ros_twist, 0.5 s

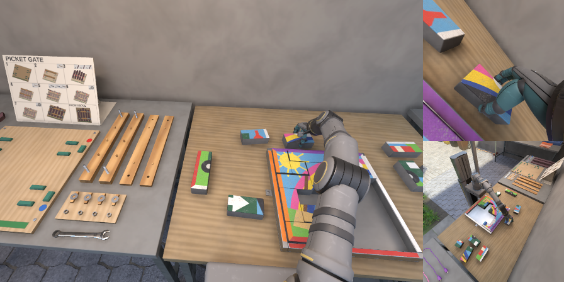R 684 -175 30, 0 0 -100, 99 10 0, 53, tips 13 7 105, 18 72 106, 3 73 105. Base. Camera 21 164 670, 70 5 -71, 7 -100 0

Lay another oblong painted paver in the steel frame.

twist: {linear: {x: -0.068, y: -0.041, z: 0.099}, angular: {x: 0.00, y: 0.00, z: -0.03}}
gripper: {position: 0.038}
thumb: {thumb_x: 0.000, thumb_y: 0.000, thumb_z: 0.000}
index: {index_x: -0.001, index_y: -0.002, index_z: -0.002}
middle: {middle_x: 0.001, middle_y: -0.003, middle_z: 0.000}
cmd_vel: {linear: {x: 0.000, y: 0.000}, angular: {z: 0.000}}
